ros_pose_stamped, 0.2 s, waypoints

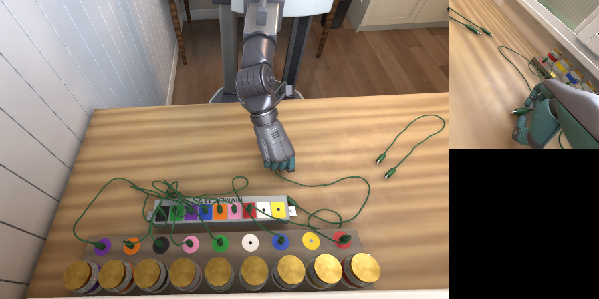R 671 54 1, -1 1 -100, 84 54 0, 7, tips 17 29 104, 18 67 106, 6 34 83, -8 30 73, -18 30 66. Base. Camera 1026 -17 582, -55 -11 -83, -12 99 -5
pose: {position: {x: 0.6714, y: 0.0542, z: 0.0011}, orientation: {x: -0.480, y: -0.877, z: -0.004, w: 0.008}}
gripper: {position: 0.0065}
thumb: {thumb_x: 0.0172, thumb_y: 0.0290, thumb_z: 0.1042}
index: {index_x: 0.0178, index_y: 0.0669, index_z: 0.1055}
middle: {middle_x: 0.0061, middle_y: 0.0342, middle_z: 0.0833}
ring: {ring_x: -0.0085, ring_y: 0.0298, ring_z: 0.0728}
little: {little_x: -0.0180, little_y: 0.0304, little_z: 0.0655}
base: {forward: 0.0000, left: 0.0000, turn_left: 0.000}

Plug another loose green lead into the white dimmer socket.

gripper: {position: 0.0069}
thumb: {thumb_x: 0.0167, thumb_y: 0.0293, thumb_z: 0.1037}
index: {index_x: 0.0179, index_y: 0.0658, index_z: 0.1054}
middle: {middle_x: 0.0060, middle_y: 0.0361, middle_z: 0.0870}
ring: {ring_x: -0.0084, ring_y: 0.0311, ring_z: 0.0768}
little: {little_x: -0.0177, little_y: 0.0312, little_z: 0.0671}
base: {forward: 0.0000, left: -0.0002, turn_left: 0.000}
